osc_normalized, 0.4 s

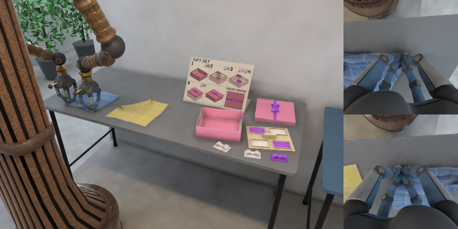R 437 67 19, 0 0 -100, 74 67 0, 11, tips 0 -16 179, 19 0 179, 1 14 179, -7 0 180. L 444 271 20, 0 0 -100, -67 74 0, 8, tips 0 11 180, 13 -1 181, 1 -16 179, -11 0 180. Base. Camera -677 -1068 858, 76 39 -52, 45 -89 -3

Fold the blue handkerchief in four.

[-0.001, -0.002, -0.001, 0.000, 0.000, 0.000, 1.00, 0.000, 0.161, -0.107, -0.220, 0.001, -0.153, -0.001, -0.246, -0.175, 0.204, -0.003, -0.200, 0.001, -0.005, 0.000, 0.000, 0.000, 0.000, 1.00, 0.000, -0.173, -0.119, -0.203, 0.001, -0.182, 0.004, 0.238, -0.174, 0.237, -0.003, -0.179, 0.000, 0.000, 0.000]
